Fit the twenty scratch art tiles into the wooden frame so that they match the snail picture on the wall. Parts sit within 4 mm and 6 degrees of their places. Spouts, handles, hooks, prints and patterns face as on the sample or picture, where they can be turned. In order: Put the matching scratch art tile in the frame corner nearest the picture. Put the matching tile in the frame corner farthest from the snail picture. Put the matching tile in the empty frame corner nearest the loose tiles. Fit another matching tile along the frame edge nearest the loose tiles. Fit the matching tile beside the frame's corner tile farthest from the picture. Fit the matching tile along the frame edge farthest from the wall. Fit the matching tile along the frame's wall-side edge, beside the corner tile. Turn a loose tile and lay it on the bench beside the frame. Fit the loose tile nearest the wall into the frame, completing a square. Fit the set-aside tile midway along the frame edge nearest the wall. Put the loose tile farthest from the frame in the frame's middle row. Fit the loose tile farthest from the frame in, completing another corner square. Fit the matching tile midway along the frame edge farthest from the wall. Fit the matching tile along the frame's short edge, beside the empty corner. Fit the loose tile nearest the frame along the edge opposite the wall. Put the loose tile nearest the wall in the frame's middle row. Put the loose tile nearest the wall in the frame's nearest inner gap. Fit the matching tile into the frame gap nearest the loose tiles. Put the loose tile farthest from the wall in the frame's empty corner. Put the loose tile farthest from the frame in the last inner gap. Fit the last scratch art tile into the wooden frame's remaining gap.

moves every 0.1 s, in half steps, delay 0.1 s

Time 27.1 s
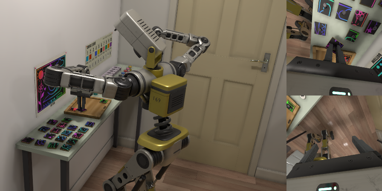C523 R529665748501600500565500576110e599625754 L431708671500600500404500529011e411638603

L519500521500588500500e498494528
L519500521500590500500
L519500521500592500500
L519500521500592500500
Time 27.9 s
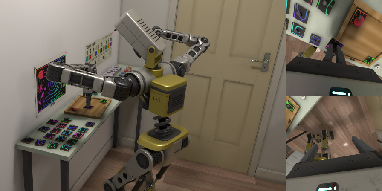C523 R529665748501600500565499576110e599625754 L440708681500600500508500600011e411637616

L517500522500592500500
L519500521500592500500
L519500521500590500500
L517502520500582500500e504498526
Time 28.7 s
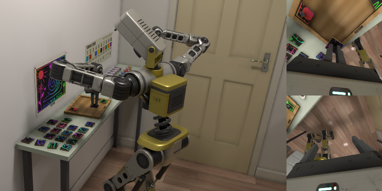C523 R529665748501600500565499576110e599625754 L447711689500600500597500524011e412640628

L504534505500516500500
L501526502500506500500
L500518500
L500508500
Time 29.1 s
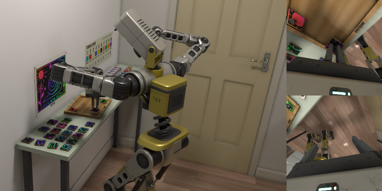C523 R529665748501600500565499576110e599625754 L447717690500600500599500517011e412643630

L500502500
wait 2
L500508500500496500500
L502514499500494500500
L503514497
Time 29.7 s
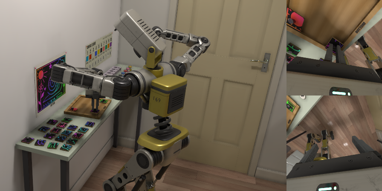C523 R529665748500600500565500576110e599625754 L447718690500600500598500518011e412644630

L503510495
L503508497
L501504498500500500515
hold
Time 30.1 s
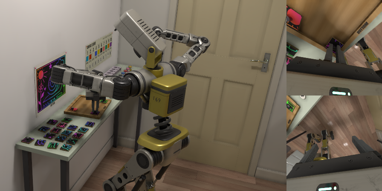C523 R529665748501600500565500576110e599625754 L448720689500600500598500520011e412645630

hold
hold
L500498500
L500482500
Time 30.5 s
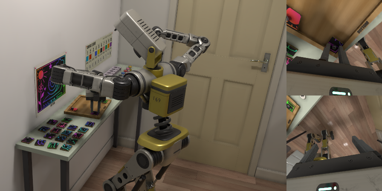C523 R529665748501600500565500576110e599625754 L448721689500600500598500520026e412645630

L495464497500498500500
L486458488500494500500
L476462476500486500500
L461472462500478500500e491480438
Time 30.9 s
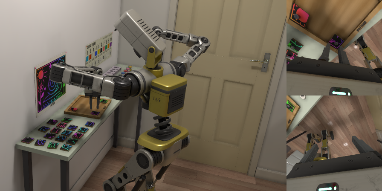C523 R529665748501600500565500576110e599625754 L446713687500600500597500523026e411642627

L444484448500472500500e495486424
L431494433500464500500
L423498425500458500500
L418498423500456500500
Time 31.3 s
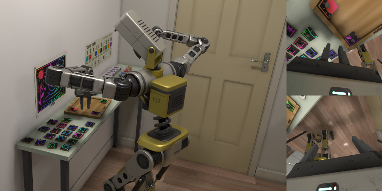C523 R529665748500600500565500576110e599626754 L433710675500600500589500546026e410640611

L420500422500456500500
L426504431498460501500
L435508438498466501500e520506435
L449516451498474501500
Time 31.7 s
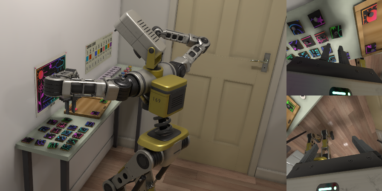C523 R529665748500600500565500576110e599625754 L416710659500600500570500571026e414643589

L462526464500480500500
L476532478500486500500
L486532488
L494526494500498500500
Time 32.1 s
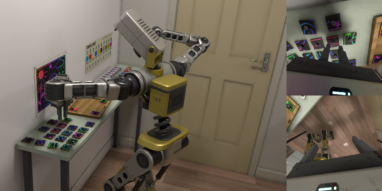C523 R529665748501600500565500576110e599625754 L409716652500600500560500580026e417645582

L498516499
hold
L500502500
hold
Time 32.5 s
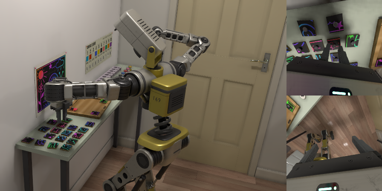C523 R529665748500600500565500576110e599625754 L408719651500600500560500580026e417646582

hold
L501514502
L501526502
L500520500
L500508500500500500474
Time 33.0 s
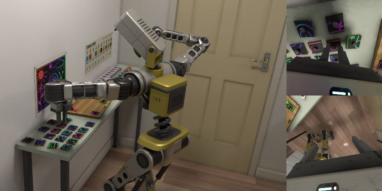C523 R529665748501600500565499576110e599625754 L408723651500600500560500580026e416647582

L500502500
hold
hold
L500498500
L500480500
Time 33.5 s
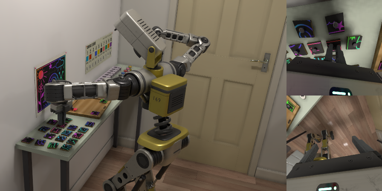C523 R529665748501600500565499576110e599625754 L408723651500600500560500580011e416647583

L500460500
L501446504500496500500
L504442507500490500500
L508452519498478501500
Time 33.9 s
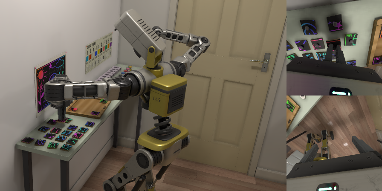C523 R529665748501600500565499576110e599625754 L409712652500600500557499582011e417645581

L514468533498464501500e488482529
L520482550500446500500e483478547
L526492563500432500500
L531498574500420500500
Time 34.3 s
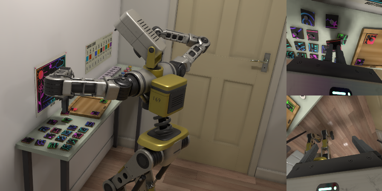C523 R529665748501600500565499576110e599625754 L413708662500600500522500598011e413641591

L533500580502412499500
L534500584502408499500
L535500581502410499500e493486588
L531502574500416500500
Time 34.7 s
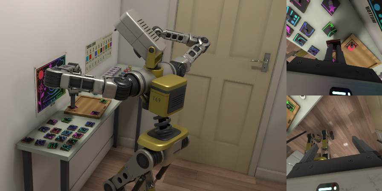C523 R529665748501600500565499576110e599625754 L419708678500600500464500593011e411640605

L526506565500426500500
L522518552502442499500
L516528539502456501500
L510534524501472502500
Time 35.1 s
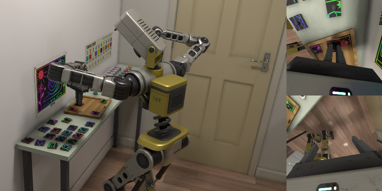C523 R529665748501600500565499576110e599625754 L425710691500600500424500564011e411639621

L507534515500484500500
L502526506500492500500
L500516500
L500508500
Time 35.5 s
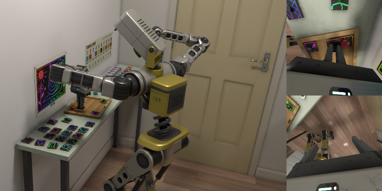C523 R529665748501600500565499576110e599625754 L426717694500600500417500555011e411642626

hold
hold
hold
L500510500
L499520498500498500500
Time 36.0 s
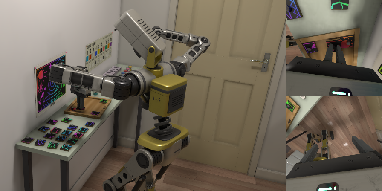C523 R529665748501600500565500576110e599625754 L426717694500600500417500555011e411643626

L497518497
L495510497
L498506499
L498506499500500500515
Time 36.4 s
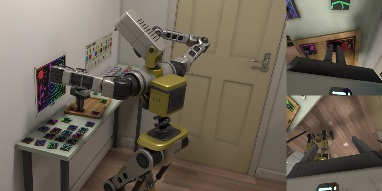C523 R529665748500600500565500576110e599625754 L425721694500600500416500555011e411644626

hold
hold
hold
L500496500
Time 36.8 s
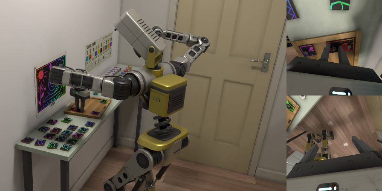C523 R529665748501600500565500576110e599625754 L425721693500600500416500555026e411645626

L500480500
L499462496500496500500
L493456483500486500500
L484458467500472500500e498472461
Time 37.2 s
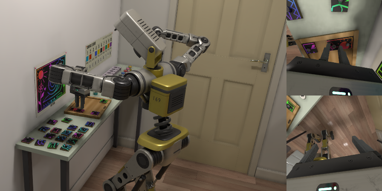C523 R529665748500600500565500576110e599625754 L425716693500600500415500553026e411643625

L474470449500456500500
L467482435500442500500
L464494425499436498500
L464504425499436498500
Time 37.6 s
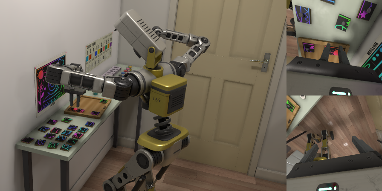C523 R529665748501600500565500576110e599625754 L419710681500600500402500519026e410639613

L470516438498446501500
L475526453498458501500
L484532469500472500500
L490534482500484500500
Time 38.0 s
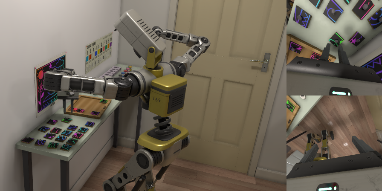C523 R529665748500600500565500576110e599625754 L413714668500600500402500481026e411641599

L498526492
L499516498
L500508500
hold
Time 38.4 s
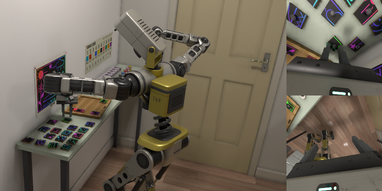C523 R529665748500600500565500576110e599625754 L412719667500600500403500477026e411644597

hold
hold
L500514500
L500526500e498504507
L500520500e499500509
